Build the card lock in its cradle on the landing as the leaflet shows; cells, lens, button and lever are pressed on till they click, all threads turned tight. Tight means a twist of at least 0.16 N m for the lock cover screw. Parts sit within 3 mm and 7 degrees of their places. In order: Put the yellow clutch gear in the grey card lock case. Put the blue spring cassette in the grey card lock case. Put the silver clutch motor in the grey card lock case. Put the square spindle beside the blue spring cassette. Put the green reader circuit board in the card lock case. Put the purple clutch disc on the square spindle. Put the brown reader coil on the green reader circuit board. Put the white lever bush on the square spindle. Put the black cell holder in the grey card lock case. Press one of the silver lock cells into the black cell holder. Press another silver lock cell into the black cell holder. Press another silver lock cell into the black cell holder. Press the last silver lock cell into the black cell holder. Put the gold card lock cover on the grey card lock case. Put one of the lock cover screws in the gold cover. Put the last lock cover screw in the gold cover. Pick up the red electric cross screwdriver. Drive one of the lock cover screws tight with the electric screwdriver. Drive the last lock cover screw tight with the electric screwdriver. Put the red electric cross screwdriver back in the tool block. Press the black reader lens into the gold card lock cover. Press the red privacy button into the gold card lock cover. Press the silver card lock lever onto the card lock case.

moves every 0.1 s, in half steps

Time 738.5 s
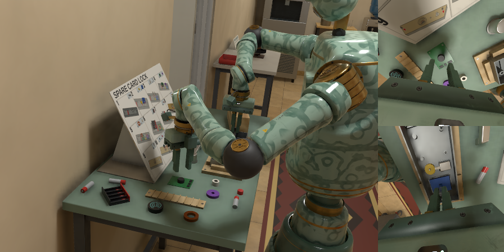C522 R557640589501600500403501525006e575562655 L509644514500600500586500551032e541599450

hold
hold
R502502499
R500502500
R500504500
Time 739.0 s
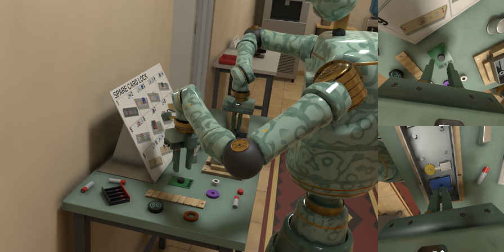C522 R557641588501600500403501525006e575563655 L509644514500600500586500551032e541599450

R500506500
R502508499
R502506499
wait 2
R500500500
hold
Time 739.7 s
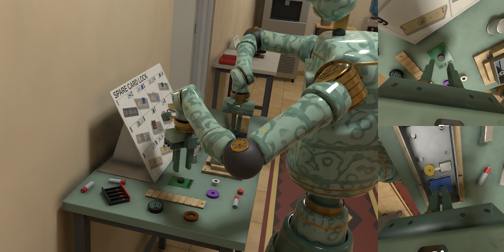C522 R557642588501600500403501525006e574564655 L509644514500600500586500551032e541599450

hold
hold
R502500499500500500510
R502500499500500500506
hold
R500498500
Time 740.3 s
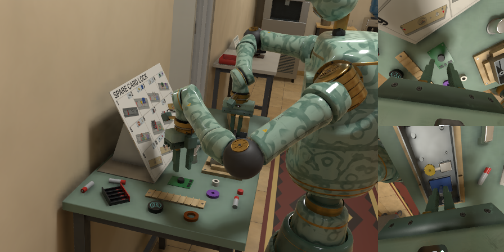C522 R558642588501600500403501525012e574564655 L509644514500600500586500551032e541599450

R500496500
R500488500
R503474501
R504456505
R504440511
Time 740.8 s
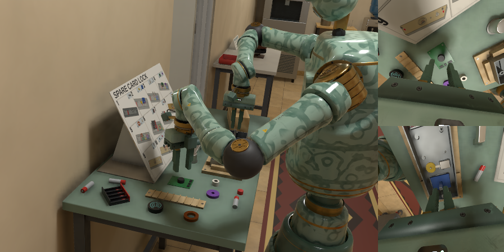C522 R558635589501600500403501524012e575560656 L509644514500600500586500551032e541599450

R506422519
R506410525
R510404528
R511400532 L500502500
R510400535 L501508502
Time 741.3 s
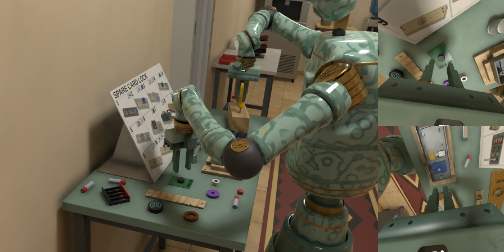C522 R560609597500600500403500524012e586543662 L509644514500600500586500551032e541599450

R510404537500502500500 L501512502
R512412542 L500514500
R516428554 L500516500
R520454571 L501518502
R523476587 L501518502
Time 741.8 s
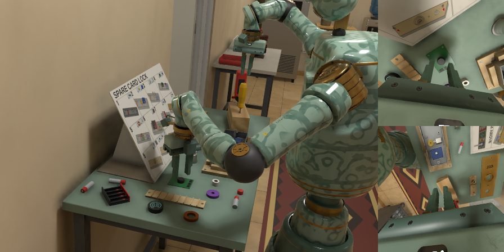C522 R564590613500600500403500525012e605536670 L509649515500600500586500551032e542602451

R526490597 L501518502
R527498599 L500516500
R527500594 L500514500
R523500581 L500510500
R515502558 L502508499
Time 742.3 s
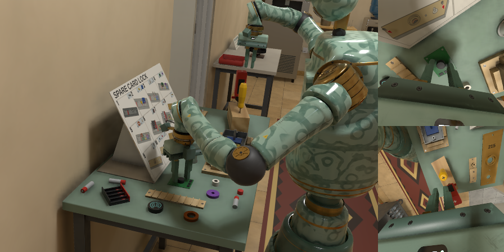C522 R571590637500600499403500525012e627547679 L509653515500600500586500551032e543604451

R510502535 L501508497
R505500515 L499504498
hold
hold
R500500500 L502498499500500500483
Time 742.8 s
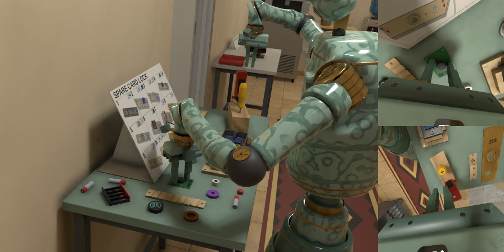C522 R571590640500600500403500525012e630549679 L509654515500600500586500551031e544605451

hold
L500500500
L500500500
L500500500500500500493
hold
L502500499500500500504
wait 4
L500492500
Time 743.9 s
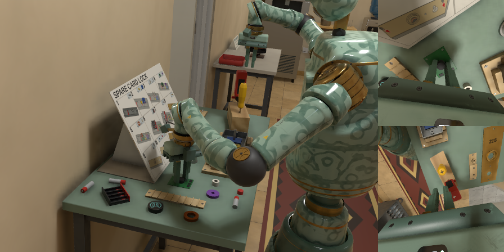C522 R571590640500600500403500525012e630549679 L509654515500600500586500551020e544605451

L503482503
L513470515
L524460528
L539454546
L550456561
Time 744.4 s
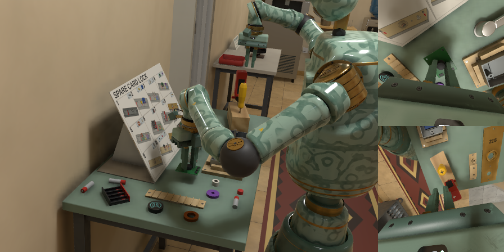C522 R571590640500600500403500525012e630549679 L515644523499600500586501551020e540600454

L558464571e470486550
L563472576e472492560
L566484579e474494568
L566492579e479496575
L567496581e484500579
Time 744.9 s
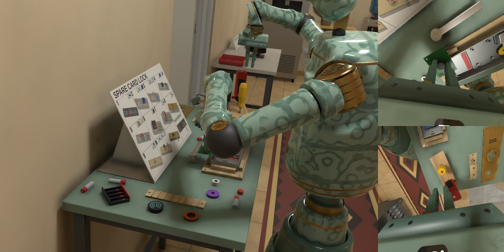C522 R571590640500600500403500525012e630549679 L533639544499600499586501551020e532597471

L567500581501500497500e488500584
L566502577e494502584
L563504574e502504582
L551510559e510510566
L537518542e513516546
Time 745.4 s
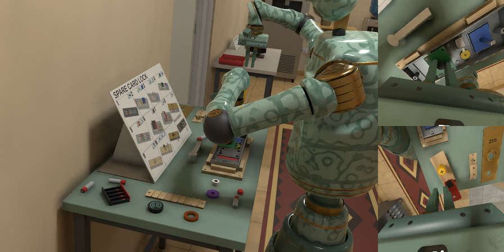C522 R571590640500600500403500525012e630549679 L549641564500600499586500551020e531598493

L520520523e512518523
L507516508500500500500e509516508
L503510501
hold
hold
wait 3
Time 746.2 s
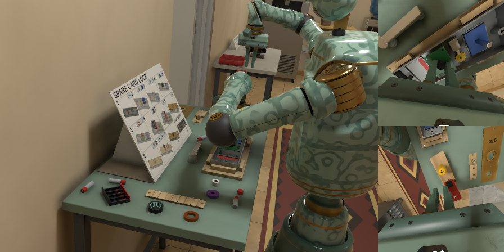C522 R571590640500600500403500525012e630549679 L551644566500600499586500551020e533601496

L499502498
L499508498499500498500
hold
L500502500
L500502500
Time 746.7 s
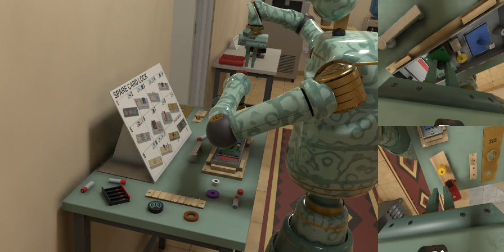C522 R571590640500600500403500525012e630549679 L551645566501600499586499551020e534602496

hold
L502502499
L502502499
L502502499
L500502500
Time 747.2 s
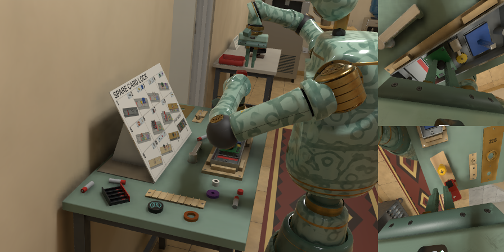C522 R571590640500600500403500525012e630549679 L551646566501600499586499551020e534603496

L500504500
L500506500
L500508500
L499508498
hold
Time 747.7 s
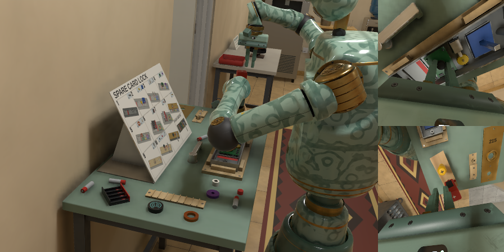C522 R571590640500600500403500525012e630549679 L551648566501600499586499551020e535604496

L500500500
hold
hold
L500500500500500500510
L500500500500500500506
hold
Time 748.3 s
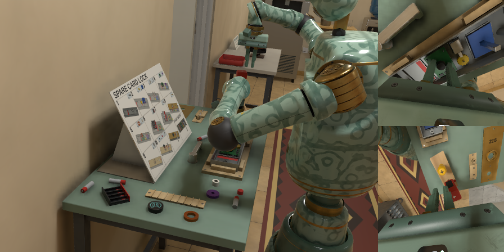C522 R571590640500600500403500525012e630549679 L551648566501600499586499551026e535604496

hold
L502494499
L502488499
L498480494
L495472485
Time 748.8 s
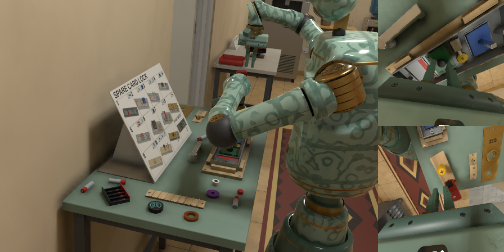C522 R571590640500600500403500525012e630549679 L551645565501600499586499551026e534602496

L490472465
L485478444e489488442
L481486424500500500524e497498421
L476496409
L476500403500500500500
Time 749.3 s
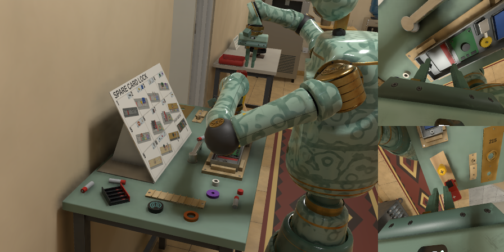C522 R571590640500600500403500525012e630549679 L545641546501600500586499551050e532599478

L475500401e521498394
L473500401e530498395
L473502399e537494397
L473504399499500503500
L473508401
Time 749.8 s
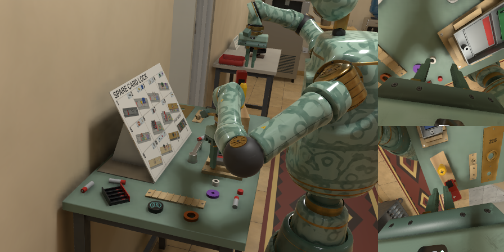C522 R571590640500600500403500525012e630549679 L538641518500600500586500551050e541597449

L475512407
L478514415
L482510432
L489506453500500500500e532492464
L494504475
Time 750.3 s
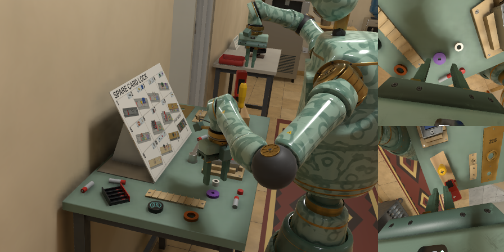C522 R571590640500600500403500525012e630549679 L533644500500600500586500551050e554593431

hold
L499500498
hold
hold
L501512502
L501526502
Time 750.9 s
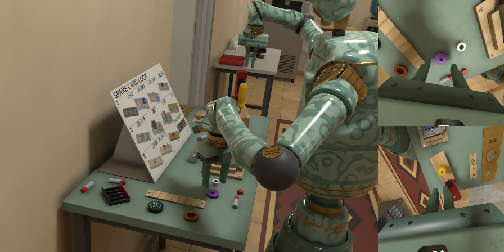C522 R571590640500600500403500525012e630549679 L533646499500600500586500551050e555594430

L501534502
L498536501
L500530500
L502520499
L500510500
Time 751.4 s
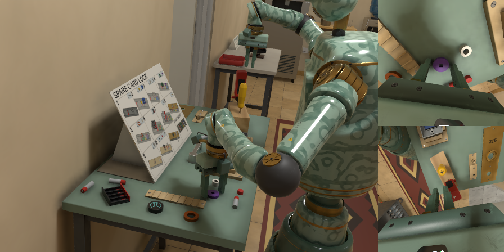C522 R571590640500600500403500525012e630549679 L532654499500600500586500551050e556598431

L500502500
hold
L502498499500500500482
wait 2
L500500500
hold
L500500500500500500493
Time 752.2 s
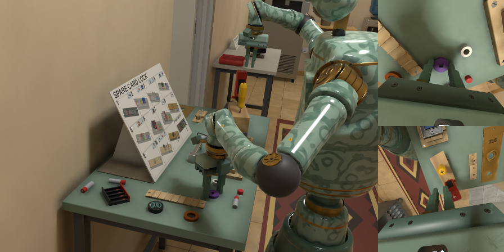C522 R571590640500600500403500525012e630549679 L532654499500600500586500551036e557598431

L500500500500500500504
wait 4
L502492499
L503484501
L503472508
L504462520500496500500
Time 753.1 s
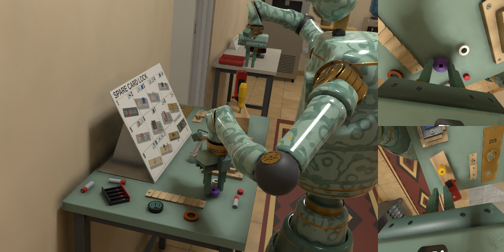C522 R571590640500600500403500525012e630549679 L533651500500600500586500551036e555596431

L511454539500492500500
L517452558500490500500
L520452573499488498500
L524454585499486498500
L525460589500484500500
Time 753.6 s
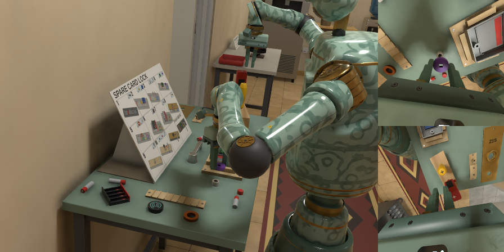C522 R571590640500600500403500525012e630549679 L537638517500600500580500560036e541594445

L525468589502484499500e446488592
L526478590502484499500e456492597
L527488594500482500500e462492601
L528494596502482499500e472494604
L528498596502482499500e481496601
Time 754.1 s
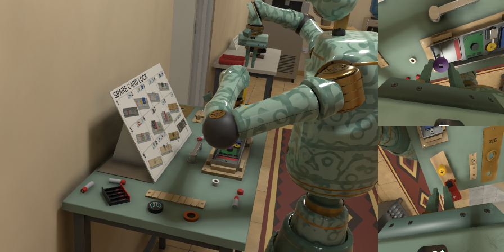C522 R571590640500600500403500525012e630549679 L545633543500600499570500572036e529591473

L528500596502482499500e490496602
L529500598502482499500e500496601
L527500599502482499500e508498599
L526500597502484499500e513498597
L528500596502484499500e520498592
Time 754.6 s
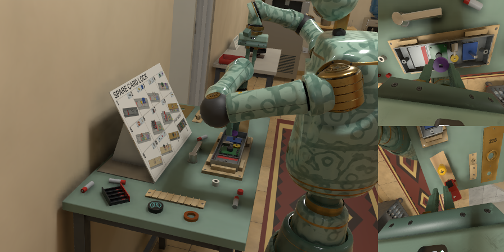C522 R571590640500600500403500525012e630549679 L552633570501600499557501582036e529589502

L527500592503484501500e527498586
L522506579503486501500
L516512562504488499500
L508514537504492499500
L504512518
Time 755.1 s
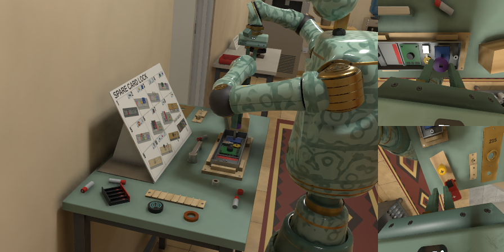C522 R571590640500600500403500525012e630549679 L558635589501600499547500588036e535589520

hold
hold
hold
L500502500
L499504498500498500500
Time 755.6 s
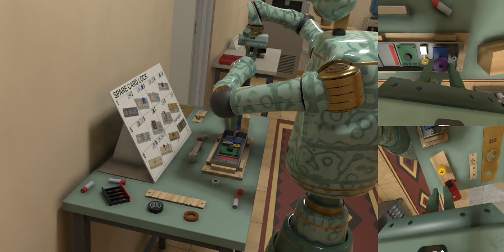C522 R571590640500600500403500525012e630549679 L558636590501600500546500589036e536590520

L499506498
L499506498
L499504498
L499502498
L500502500
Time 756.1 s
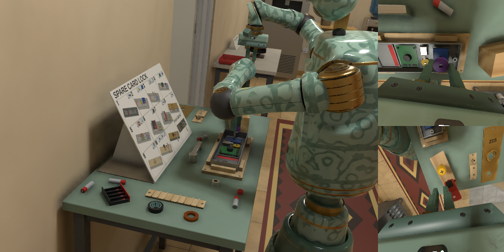C522 R571590640500600500403500525012e630549679 L557638589501600500546500589036e536591520

L502502499
hold
L502502499
hold
L500502500
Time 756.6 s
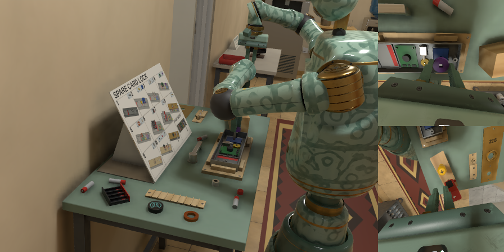C522 R571590640500600500403500525012e630549679 L558638589501600500546500589036e536591520

L500504500
L500506500
L499508498
L501510497
L502512499
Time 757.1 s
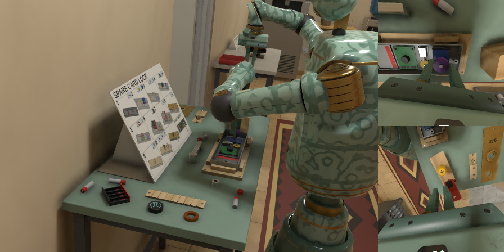C522 R571590640500600500403500525012e630549679 L558641589501600500546500589036e537593520

L500510500e506514500
L500510500
L502510499
L499510498
L499510498
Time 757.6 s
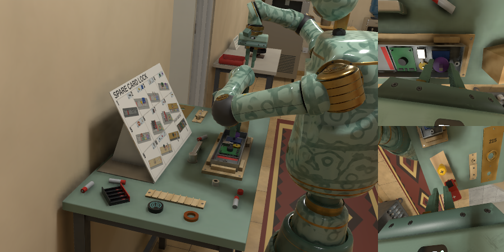C522 R571590640500600500403500525012e630549679 L557644589501600500546500589036e538596519

L500510500
L502510499
L502510499
L500510500
L500510500
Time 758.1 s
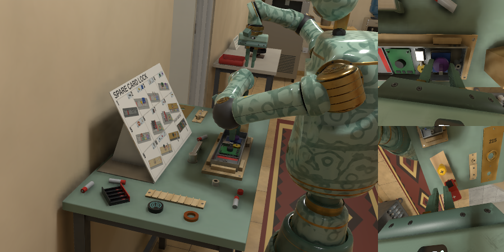C522 R571590640500600500403500525012e630549679 L557647589501600500546500589036e539598519

L502510499
L502506499
L499502498
hold
hold
L500500500
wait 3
L500500500500500500510
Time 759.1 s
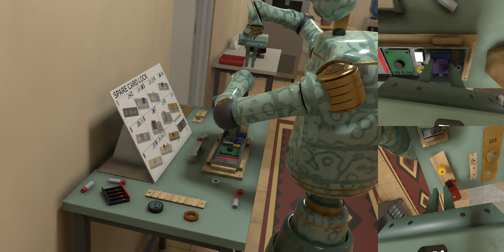C522 R571590640500600500403500525012e630549679 L557648589501600500546500589036e539598519

L500500500500500500506
hold
hold
L502496499
L502488499
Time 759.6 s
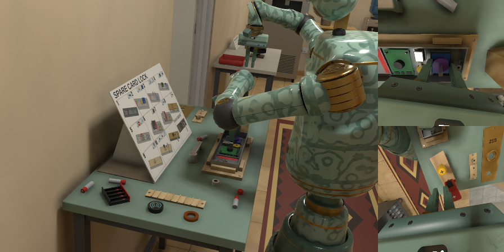C522 R571590640500600500403500525012e630549679 L558647589501600500546500589042e539598519

L500478500
L500466500
L501456496
L499452490
L492458477500500500510
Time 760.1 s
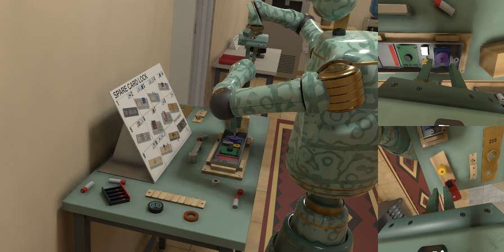C522 R571590640500600500403500525012e630549679 L557637588500600500546500589042e536591519

L485474454e476486460
L478488434e473498437
L471498415e473504418
L470506403500502500500e478506404
L469510401e485508398
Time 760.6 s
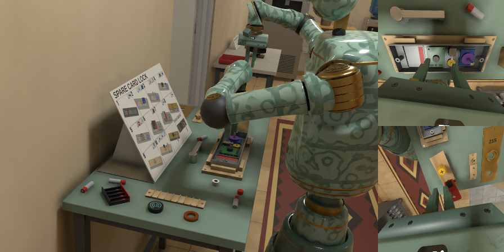C522 R571590640500600500403500525012e630549679 L550635567500600501547499589052e529590500

L469510401e493510397
L468510399e501508396
L466510399498502501500e509506394
L466510399e518506395
L466508399e526504394
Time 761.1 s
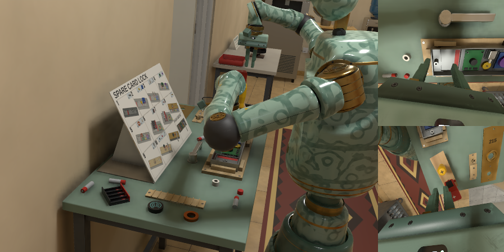C522 R571590640500600500403500525012e630549679 L540638539500600501547499588052e530592470

L468510399e533500396
L469510401e540498400
L467510401498502501500e546494404
L466510399e552488409
L469508401e556484416
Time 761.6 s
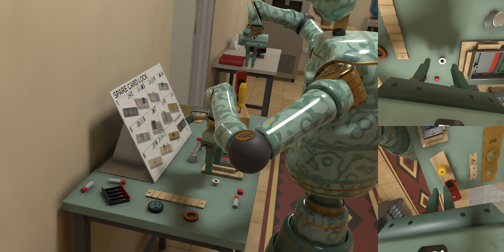C522 R571590640500600500403500525012e630549679 L531641512500600501548499588052e542591442

L467508401
L467508401
L467508401
L467508401500502500500
L468508405
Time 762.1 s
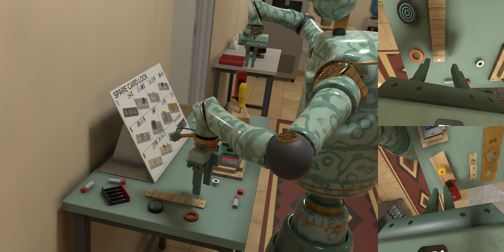C522 R571590640500600500403500525012e630549679 L522643484501600501549499587052e558583423

L471506413499502503500
L476504428
L483504449
L490502470
hold
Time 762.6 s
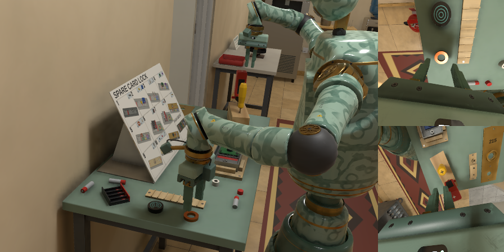C522 R571590640500600500403500525012e630549679 L517644469500600500549500587052e566576417

hold
hold
hold
L500514500
L499528503
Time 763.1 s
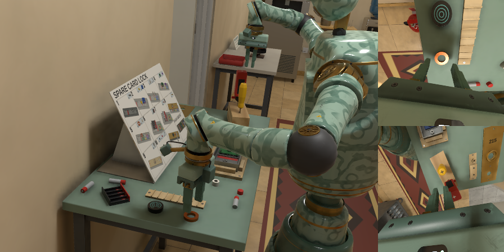C522 R571590640500600500403500525012e630549679 L517647469500600500549500587052e566577417

L497534503
L499534503
L500530500
L500520500
L500510500
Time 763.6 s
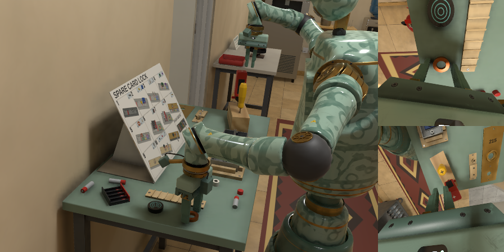C522 R571590640500600500403500525012e630549679 L516654470500600500549500587052e565580419

hold
hold
L502498499500500500482
hold
hold
L500500500500500500496
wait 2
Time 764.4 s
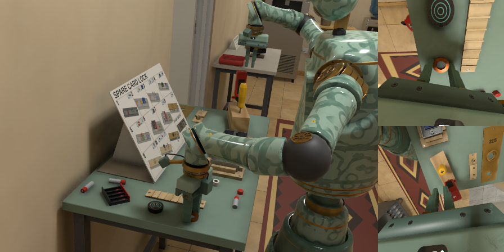C522 R571590640500600500403500525012e630549679 L516654470500600500549500587036e565581419

L500492500
L501484504
L508476516
L513468534
L521466556
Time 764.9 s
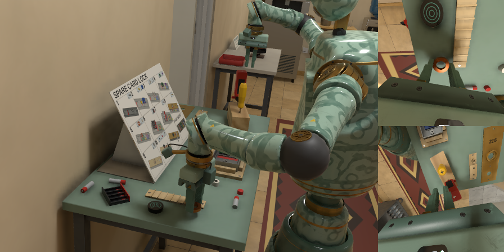C522 R571590640500600500403500525012e630549679 L518648475500600500549500587036e564580419

L527468575
L533470586
L535474592
L534480594
L534484594
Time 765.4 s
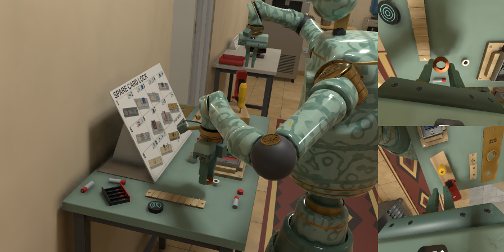C522 R571590640500600500403500525012e630549679 L527641500499600500549501587036e552587429

L535490594
L536496595
L536500595501500497500
L536500595
L536500595
